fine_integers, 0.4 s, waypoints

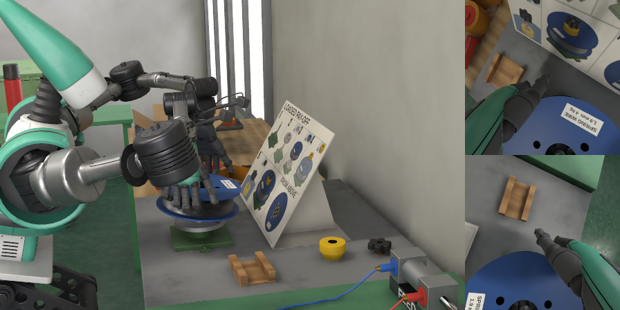R 417 -65 135, 25 53 -81, -30 -76 -58, 0, tips 64 96 80, 23 80 105, 4 84 111, -13 79 106, -35 68 91. L 463 43 135, -25 -53 -81, -30 -75 59, 0, tips 64 -96 80, 22 -82 106, 4 -84 111, -13 -78 106, -32 -69 91. Base. Camera 149 -1483 629, 23 93 -27, 97 -25 -4
41652,-6454,13460,-24837,4873,-2015,0,6449,9573,7986,2261,7970,10498,443,8439,11095,-1337,7863,10583,-3509,6804,9133,46338,4285,13510,24741,-4907,-1993,0,6419,-9553,8007,2232,-8204,10596,437,-8419,11052,-1349,-7783,10569,-3210,-6947,9086,0,0,0

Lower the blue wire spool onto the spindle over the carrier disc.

41418,-6369,14279,-24874,5132,-1782,0,6493,9611,7915,2268,7965,10398,440,8443,11090,-1334,7851,10579,-3409,5604,8533,46258,4214,14308,24906,-4953,-1569,0,6426,-9547,8009,2232,-6904,9696,542,-7822,11334,-1328,-7525,10452,-3178,-7118,9235,-11,-1,0
